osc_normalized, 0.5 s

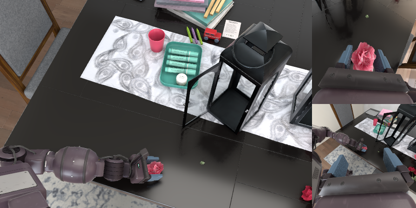R 451 8 478, 15 92 -36, 98 -9 19, 94. L 526 358 36, 84 -24 -49, -27 -96 2, 57. Camera 349 -16 1292, 21 43 -88, 89 -46 -1

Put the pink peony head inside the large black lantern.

[0.000, 0.000, 0.000, 0.000, 0.000, 0.000, -1.00, 0.087, 0.096, 0.222, 0.000, 0.000, 0.000, -0.15]
